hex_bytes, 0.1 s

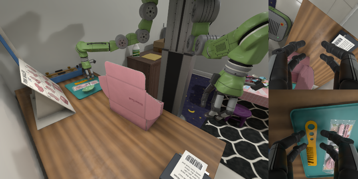R -400 478 951, 1 100 0, 68 0 -74, 35, tips 19 -26 146, 18 25 146, -18 24 146, -18 -25 146. L 273 298 327, -11 99 2, -23 -1 -97, 37, tips 18 26 146, 18 -27 146, -18 -27 147, -18 26 146. Base. Camera 1287, 0 54 84, 100 1 0

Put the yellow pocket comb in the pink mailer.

8017F780B800800800B4C800800800800800800800800800800800800800800800800800800B47800800800800800800800800800800800800800800800
